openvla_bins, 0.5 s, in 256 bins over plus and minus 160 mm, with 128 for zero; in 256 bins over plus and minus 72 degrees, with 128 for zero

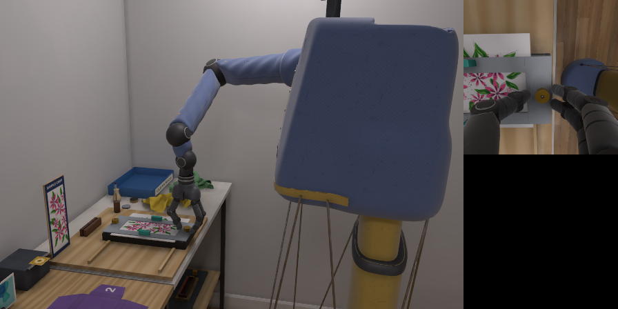R -174 272 1585, -3 96 28, 96 10 -25, 35, tips 0 -29 176, 15 29 178, -15 29 178. Base. Camera 778, 2 -96 -27

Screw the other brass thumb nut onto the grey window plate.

129 128 126 130 53 106 60 128 128 128 128 128 128 128 128 128 128 128 128
